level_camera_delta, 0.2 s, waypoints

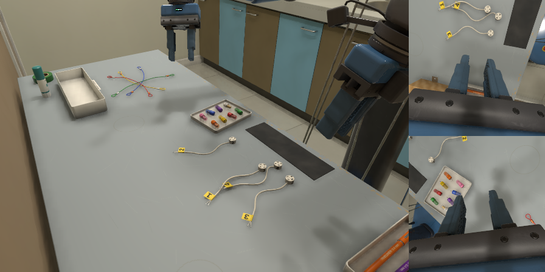R -64 255 731, -2 86 -51, -99 5 12, 40. L 195 243 369, -32 95 8, 83 23 51, 27. Camera 408, -1 57 82, 100 2 0

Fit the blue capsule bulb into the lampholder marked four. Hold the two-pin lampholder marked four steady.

R507514496502481500477 L498508506491530500495
